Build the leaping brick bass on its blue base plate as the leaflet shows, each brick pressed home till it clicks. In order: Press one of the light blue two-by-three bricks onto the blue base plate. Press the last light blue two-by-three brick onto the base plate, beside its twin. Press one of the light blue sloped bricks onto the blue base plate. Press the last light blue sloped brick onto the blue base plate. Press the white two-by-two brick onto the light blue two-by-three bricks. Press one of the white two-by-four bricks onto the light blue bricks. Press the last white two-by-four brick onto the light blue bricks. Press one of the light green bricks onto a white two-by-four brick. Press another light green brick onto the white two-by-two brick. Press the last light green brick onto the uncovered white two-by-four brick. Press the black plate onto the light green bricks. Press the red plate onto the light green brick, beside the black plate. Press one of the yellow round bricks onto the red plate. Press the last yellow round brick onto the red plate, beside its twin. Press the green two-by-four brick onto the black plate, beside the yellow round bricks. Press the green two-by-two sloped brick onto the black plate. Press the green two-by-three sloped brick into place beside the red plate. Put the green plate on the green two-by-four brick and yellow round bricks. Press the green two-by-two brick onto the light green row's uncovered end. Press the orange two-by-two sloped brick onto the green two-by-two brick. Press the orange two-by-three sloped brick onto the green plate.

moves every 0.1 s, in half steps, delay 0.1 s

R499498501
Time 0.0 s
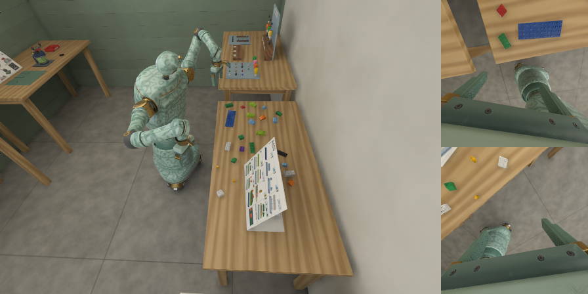C548 R447712420500600500456500410110e380684430 L484710604500600500455500410110e452648668

R499496501 L499496501
R499488501e499490501 L499488501e488478495
R497478500e498478504 L496478501e478458490
R496466501499500499500e497468508 L496468501e478446487
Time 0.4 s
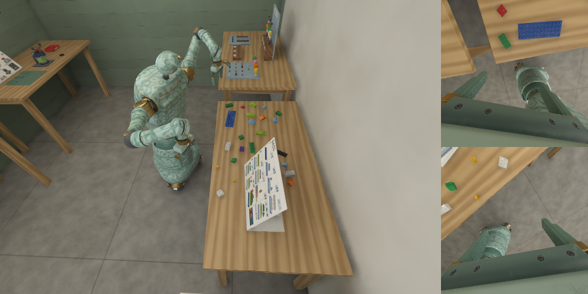C548 R447710420500600500456500410110e380684430 L484708604500600500455500411110e451647668

R496460501e497460508 L496460501499500499500e479442489
R499452501e499452511 L499454501e481438490
R499444501e501444513 L499446501e481434488
R499446501e501446513 L499448501e485438489
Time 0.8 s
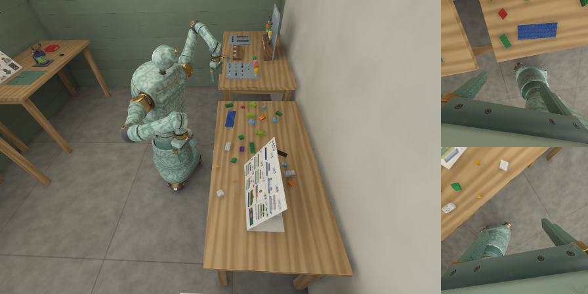C548 R446701421500600500456500410110e379675432 L484699604501600499455500410110e446635666

R500450500e501448513 L500450500e488442489
R500456500e499452511 L500454500e491448492
R500458500e498456510 L500458500e492450494
R499458501e501456510 L499458501e493452495
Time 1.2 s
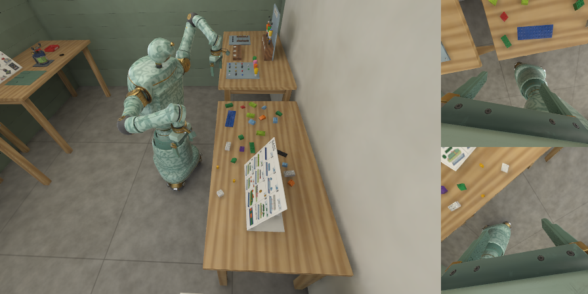C548 R446691421500600500456500410110e380664434 L484689604501600499455500410110e443622663

R499458501e498456510 L499460501e496452496
R500456500e499454511 L497456500e495450494
R500456500e501454510 L499458499e495450494
R499456499e501454510 L500456500e495450494
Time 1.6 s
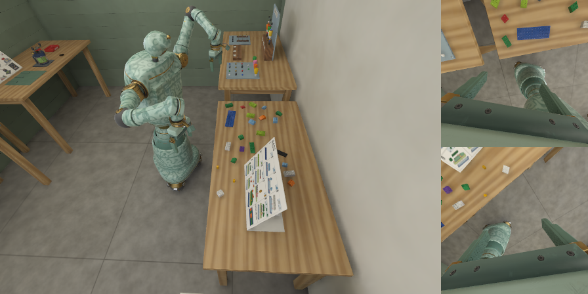C548 R446682421500600500456500410110e380655436 L483680604501600499455500410110e442612662

R500458500e501454510 L500458500e496452496
R500456500e501452510 L500456500e496452496
R499458501e501454510 L500458500e496452496
R499456501e501454510 L500456500e496452496
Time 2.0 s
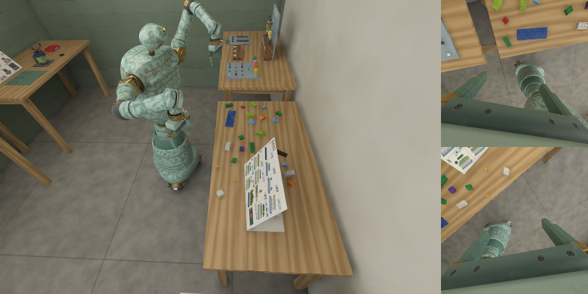C548 R446673421500600500456500410110e380645439 L484671604501600499456500410110e441602661

R500456500e501454510 L500456500e496452496
R500456500e502452511 L500456500e496452496
R500456500e502452511 L500454500e496452496
R500456500e502454509 L500456500e497454497
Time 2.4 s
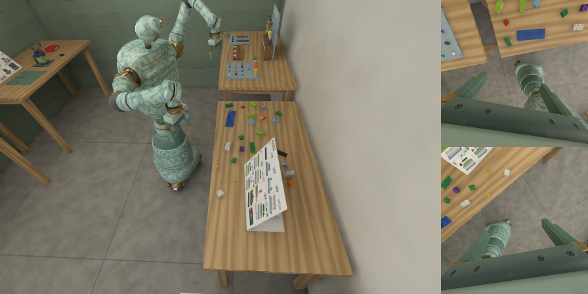C548 R446664421500600500456500410110e380635441 L484662604501600499456500410110e440592660

R500458500e502454509 L500458500e499454496
R500456500500500500500e504452510 L500456500e498454494
R500456500e504452510 L500456500e498454494
R500458500e504454510 L499458501e499456496
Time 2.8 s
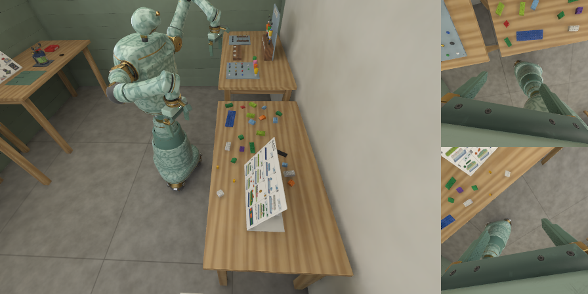C548 R446656420500600500456500410110e381625443 L484654604501600499456500410110e440582659

R500464500e501458507 L499464501e502456496
R500470500500500500500e500462506 L500470500500500500500e504458496
R500480500e501474504 L500480500e504470496
Re501486501
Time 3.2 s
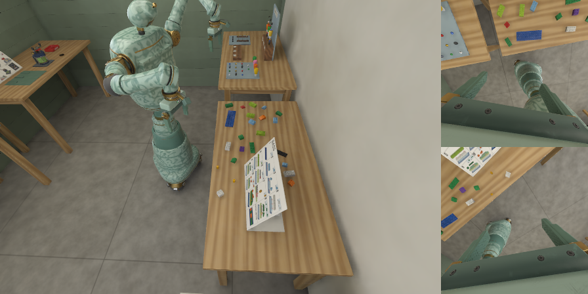C548 R446648420500600500456500410110e381616444 L484646604501600500456500410110e440573658

L500498500
hold
hold
hold
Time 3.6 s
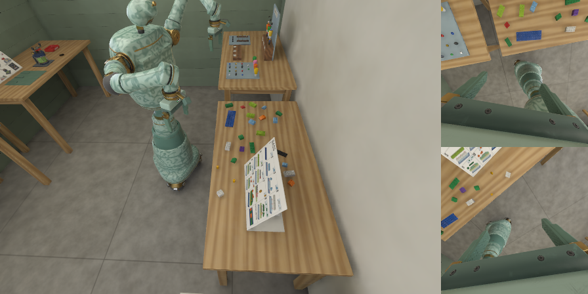C548 R447648420500600500456500410110e381615445 L484646604501600500456500410110e440571658

hold
hold
B502499499
B505499497
B507498496
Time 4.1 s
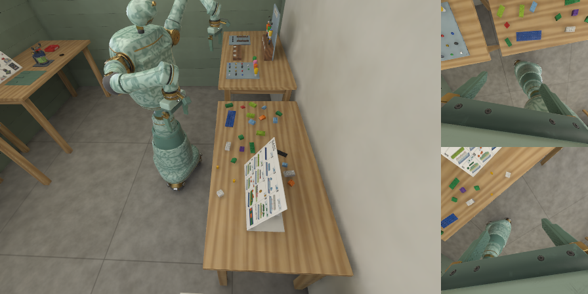C548 R447648420500600500456500410110e381615444 L484646604501600499455500410110e440571658

L501498499501500501500 B508498495
B510497495
B513497493
B515496492
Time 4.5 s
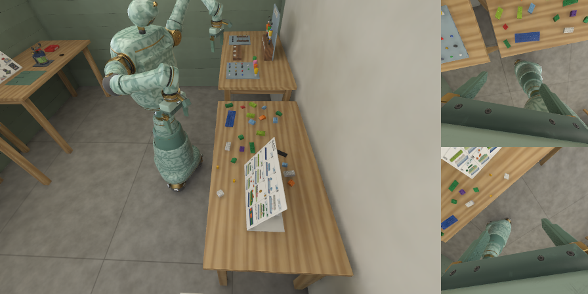C548 R447648417500600500454500411110e382615442 L487646600500600500454500411110e444571654

L501500499 B516496491
B518495490
B520495489
B521494488
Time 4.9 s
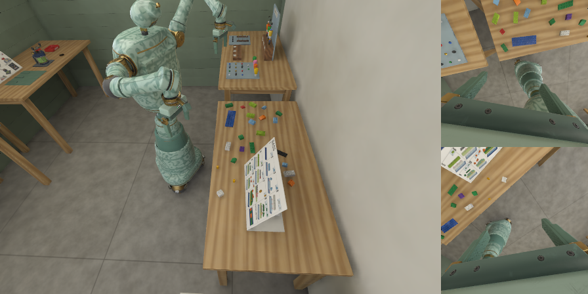C548 R448648410500600500452500412110e384615437 L493646592500600500452500412110e451571648

B522494487
B524493486
B526493486
B527492485
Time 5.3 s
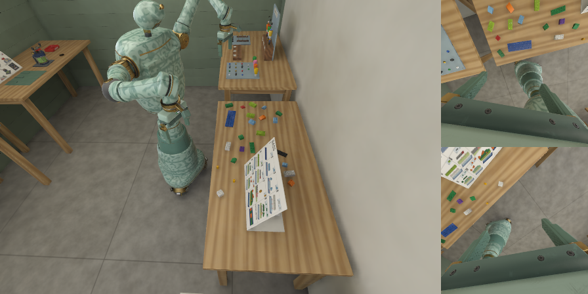C548 R449648401500600500449500414110e386615430 L501646581500600500449500414110e461571638

B528492485
B528492484
B529492484
B530492483
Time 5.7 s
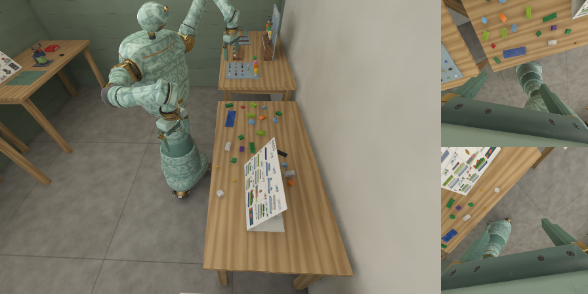C548 R450648391500600500446500416110e388615422 L509646569500600500446500416110e473571626

B531492483
B531492482
B531491482
B532491482
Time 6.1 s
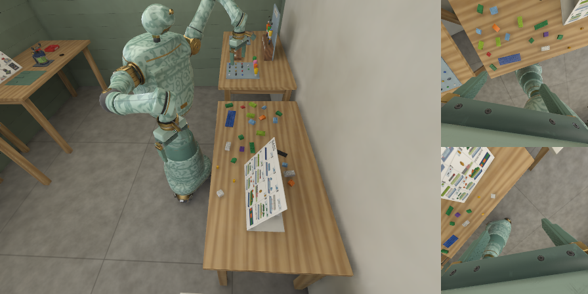C548 R451648377500600500441500419110e391615412 L519646552500600500441500419110e485571612

B532491483
B531491483
B530491483
B530492483
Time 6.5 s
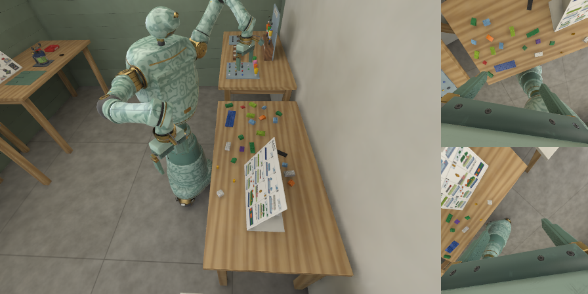C548 R451648364500600500437500422110e392615402 L528646535500600500437500422110e496571597

B530492483
B530492483
B529492484
B527493485
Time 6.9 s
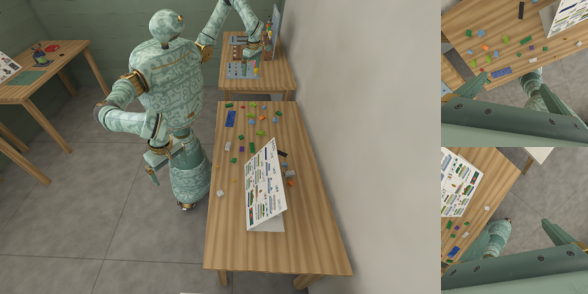C548 R450648352500600500433500425110e393615392 L535646518500600500433500426110e507571582

B526493485
B525493486
B524493487
B522494488
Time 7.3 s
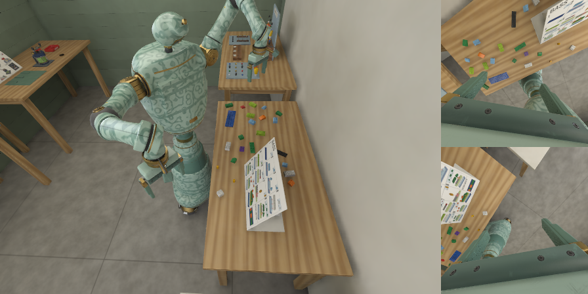C548 R449648341500600500430500428110e394615384 L541646504500600500430500429110e516571568

B521494488
B519495489
B517495490
B515496492
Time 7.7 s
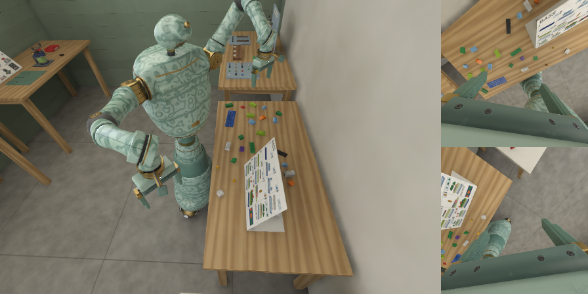C548 R448648333500600500428500431110e394615377 L545646493500600500428500431110e522571557

B514496493
B512497493
B510498494
B508498496
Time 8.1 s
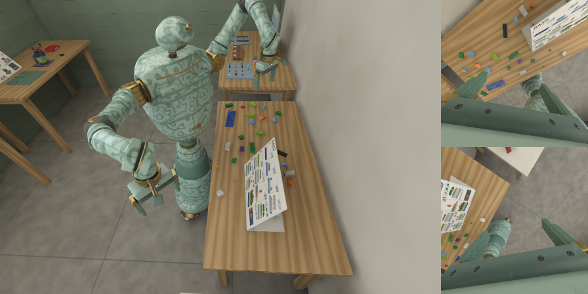C548 R446648326500600500426500433110e394615372 L548646484500600500426500433110e526571550

B505498497
B503499498
hold
hold
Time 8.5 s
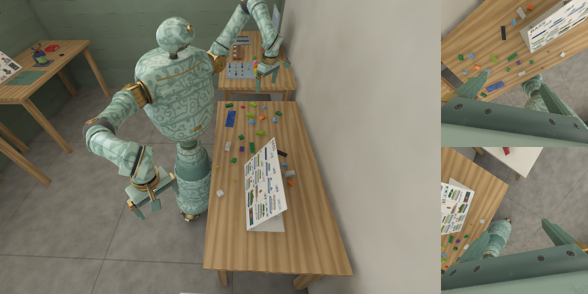C548 R446648324500600500426500433110e394615371 L549646480500600500425500433110e528571547

hold
R491508508500500500460 L505514512500500500460e515516514
R481524517500500500460 L511530522500502500460e535538530
R464546535500496500460 L527558540500504500460e555568550
